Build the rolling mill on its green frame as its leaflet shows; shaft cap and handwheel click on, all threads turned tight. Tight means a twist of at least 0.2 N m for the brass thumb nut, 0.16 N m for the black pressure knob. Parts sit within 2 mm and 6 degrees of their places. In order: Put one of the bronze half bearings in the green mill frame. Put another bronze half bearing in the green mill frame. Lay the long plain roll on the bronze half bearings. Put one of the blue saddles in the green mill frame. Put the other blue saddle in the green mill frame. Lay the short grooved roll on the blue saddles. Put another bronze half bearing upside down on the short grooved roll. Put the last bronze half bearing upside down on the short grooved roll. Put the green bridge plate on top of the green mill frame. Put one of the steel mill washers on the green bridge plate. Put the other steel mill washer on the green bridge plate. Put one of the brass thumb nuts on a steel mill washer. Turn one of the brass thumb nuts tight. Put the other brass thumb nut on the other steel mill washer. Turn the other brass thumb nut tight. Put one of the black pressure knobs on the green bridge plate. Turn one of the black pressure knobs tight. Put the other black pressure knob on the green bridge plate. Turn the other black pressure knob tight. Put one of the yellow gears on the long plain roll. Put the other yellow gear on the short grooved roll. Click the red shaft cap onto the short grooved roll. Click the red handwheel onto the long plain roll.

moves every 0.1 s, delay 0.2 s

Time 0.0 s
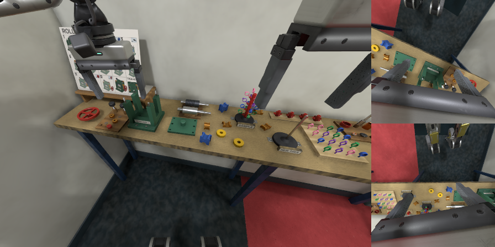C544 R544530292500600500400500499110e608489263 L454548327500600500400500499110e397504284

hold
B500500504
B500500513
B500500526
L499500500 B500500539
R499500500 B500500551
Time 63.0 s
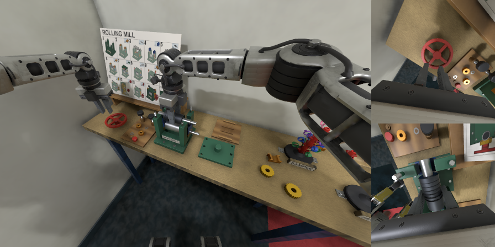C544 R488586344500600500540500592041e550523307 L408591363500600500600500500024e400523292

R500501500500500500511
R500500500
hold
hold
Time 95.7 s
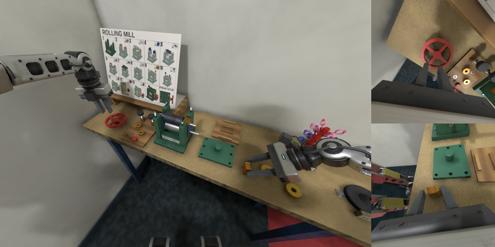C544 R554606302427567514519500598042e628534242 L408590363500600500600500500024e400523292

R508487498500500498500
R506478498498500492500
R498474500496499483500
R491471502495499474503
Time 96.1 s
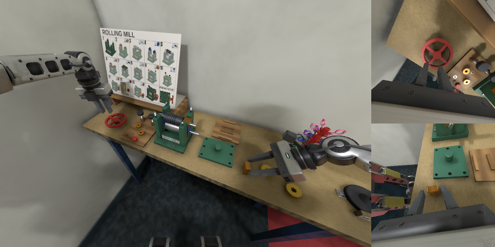C544 R556602302429569514519500598042e628533239 L408590363500600500600500500024e400523292

R488466503494500467500e493484546 Le500500499
R489464503493501462500
R491466503493501460500
R492476502493501460500
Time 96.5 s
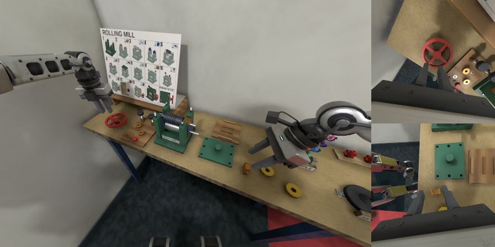C544 R552589302462592507517500598045e627530248 L408590363500600500600500500024e400523293

R496490501493501461500e442463573
R500506499492501461500
R504522499493500462500
R505531499493500465500
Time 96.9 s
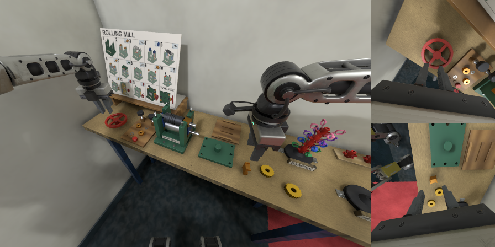C544 R549581303519598496519500598045e610515280 L408591363500600500600500500024e400523292

R505531498494500471500
R504524498496499479500
R503515499498499487500
R501508500499500493500
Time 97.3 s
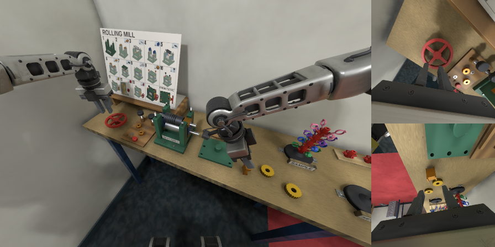C544 R552593303562578488519500598045e583516300 L408591363500600500600500500024e400523292

R500504500500500497500
hold
hold
hold
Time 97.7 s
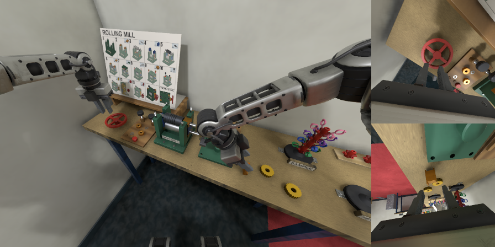C544 R552596303569571487519500598045e576520304 L408591363500600500600500500024e400523292

R500500500499500500500
hold
R500500500500500500500
hold
hold
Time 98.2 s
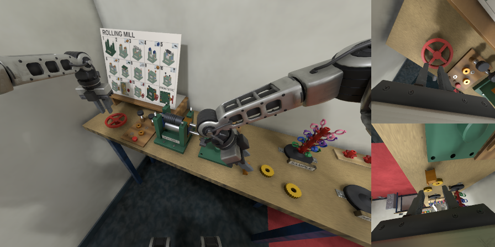C544 R552596303569571487519500598045e576520304 L408591363500600500600500500024e400523292

R501504500499500495500
R502508500498500491500
R501513500498500491500
R501515500499500494500
R501513500
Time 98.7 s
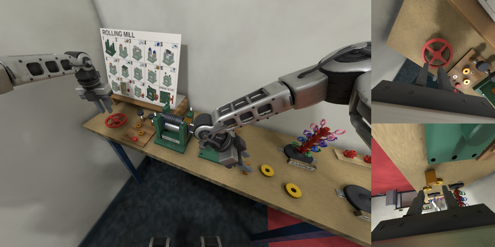C544 R553598303575565485519500598045e572523305 L408591363500600500600500500024e400523292

R500509500
R500505500
R500502500500500500473
hold
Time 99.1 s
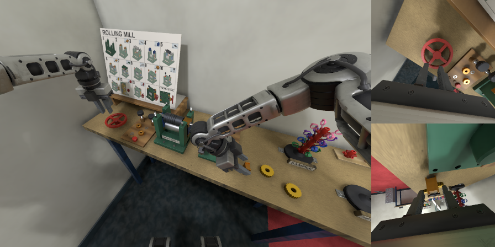C544 R553603303577562485519500598045e569527306 L408591363500600500600500500024e400523293

hold
hold
R500498500501500500500
R500489500504500502500
R499478502510500504500e508476496
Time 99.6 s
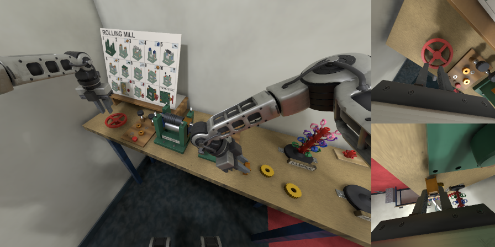C544 R553604303577562485519500598028e568527306 L408591363500600500600500500024e400523292

R496467504520500508500
R490461508528502512500
R478463514530506513500
R466470520529511513500
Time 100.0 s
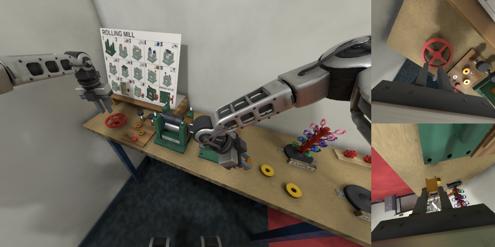C544 R552595303573568496519486597028e572518304 L408591363500600500600500500024e400523292

R455475526528514513500e473474498
R449478529526516513500e464475499
R446479529525518514500e464484500
R445480529524518516500e467492500
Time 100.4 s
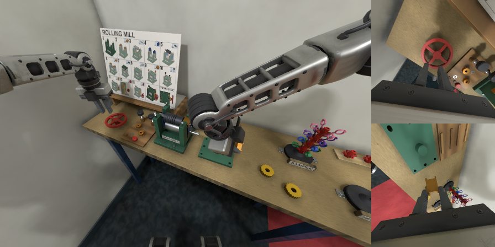C544 R539582311560578519538452579028e570506301 L408591363500600500600500500024e400523292

R445480530524518517500
R445479530523518518500
R445479530522518519500
R446479529521518520500
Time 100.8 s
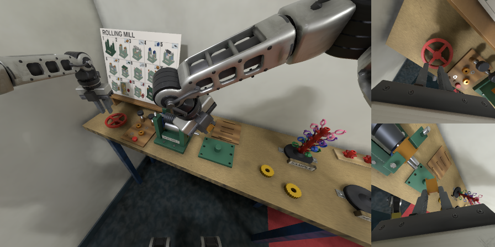C544 R515573324549581533567441545028e555501301 L408591363500600500600500500024e400523292

R446479529520518521500
R447480529518517521500
R453483526516516520500
R461489521513515518500
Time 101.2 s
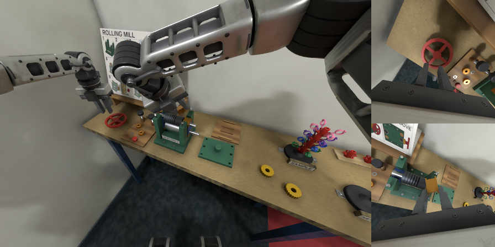C544 R492564336536581546589456507028e541501300 L408591363500600500600500500024e400523292

R472503516511515517500e482514500
R482518511509515515500
R491529506507514513500
R498531502505513510500
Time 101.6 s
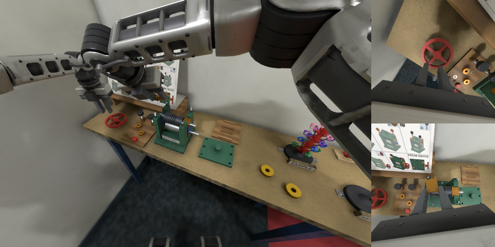C544 R475560345527579555596483479028e530504299 L408591363500600500600500500024e400523293

R501525500503508506500
R500515499501504503500
R500507499
hold
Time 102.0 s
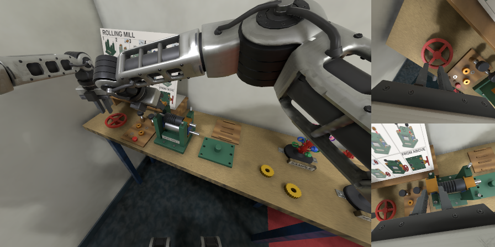C544 R473572347524579556592499461028e528511300 L408591363500600500600500500024e400523292

hold
R500500500
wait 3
R500504500
R500509500501500499500
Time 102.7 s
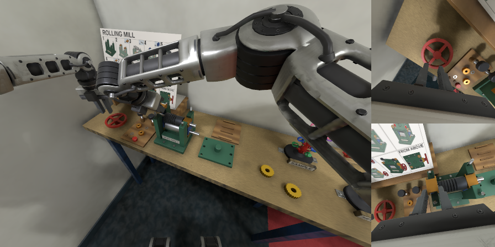C544 R473574347524579556592500460028e528512300 L408591363500600500600500500024e400523292

R500510500
R500507500
R500503501
hold
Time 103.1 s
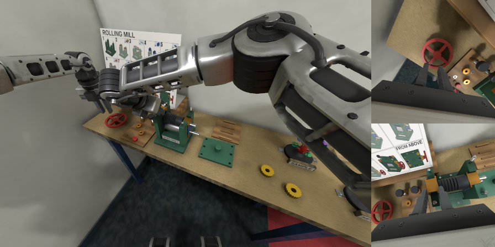C544 R473577347525578557592499460028e527514300 L408591363500600500600500500024e400523292

hold
hold
R500506500
R500511500
R500511500
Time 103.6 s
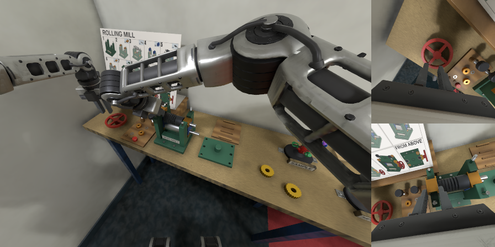C544 R473577347525578557592499460028e527515301 L408591363500600500600500500024e400523292

R500507500
R500504500
R500502500500500500510
hold
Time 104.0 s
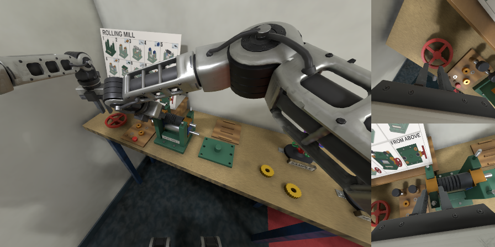C544 R473582347525578557592500460028e526517301 L408591363500600500600500500024e400523292

hold
hold
R500499499
R498490495499499500500
R497478492496498501500
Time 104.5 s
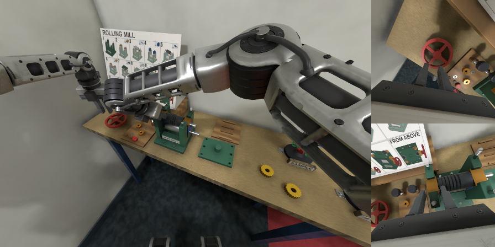C544 R473582347525578557592500460038e526517301 L408591363500600500600500500024e400523293

R498466491489494501500
R501462493482490501509
R511469492480488501500
R524481490482487501500
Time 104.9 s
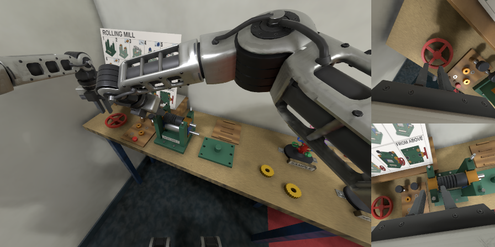C544 R472574344522583552593497464038e529513301 L408591363500600500600500500024e400523293

R540494487485485500500
R552504484487483499500
R558509481487482499500
R560510481487482500500
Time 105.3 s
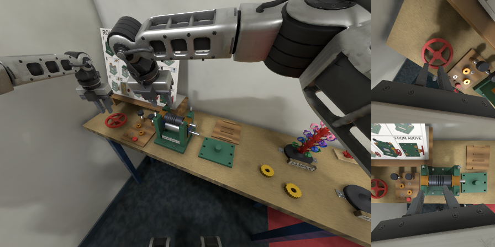C544 R482565340513594532598491485047e544508303 L408591363500600500600500500024e400523293

R561510481487482501500
R561511481487481501500
R558517481488480501500
R553525483489478501500
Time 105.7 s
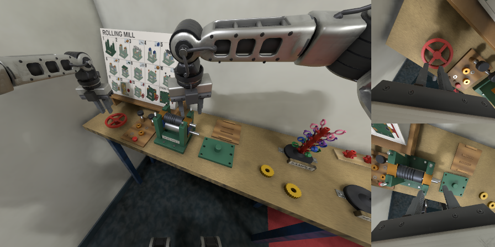C544 R507568332506598517599492513047e573511303 L408591363500600500600500500024e400523292

R540538487492478501500
R526546492494479501500
R512545496497483501500e510520496
R504538498499488500500e502514500
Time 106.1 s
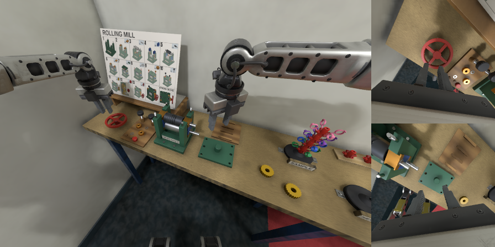C544 R528579325501600503590498544047e594520295 L408591363500600500600500500024e400523293

R501526499500492500500
R500516500500495500500
R500507501
R500503500
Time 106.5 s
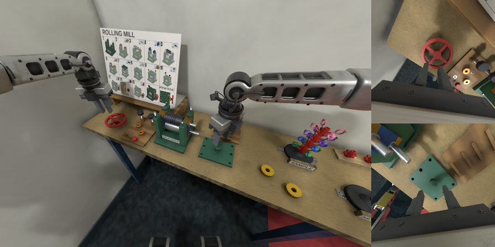C544 R532594323500600500580500561047e597527294 L408590363500600500600500500024e400523292

R500501500
hold
hold
hold
